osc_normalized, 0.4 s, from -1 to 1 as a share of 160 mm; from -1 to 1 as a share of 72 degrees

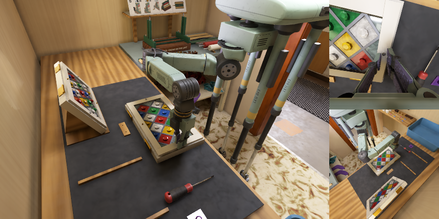R 584 177 67, 0 0 -100, -20 98 0, 15. Base. Camera 887 592 622, -38 -69 -61, -89 46 3

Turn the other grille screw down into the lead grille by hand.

[-0.020, 0.023, 0.002, 0.001, 0.001, 0.636, 0.76, 0.000, 0.000, 0.000]
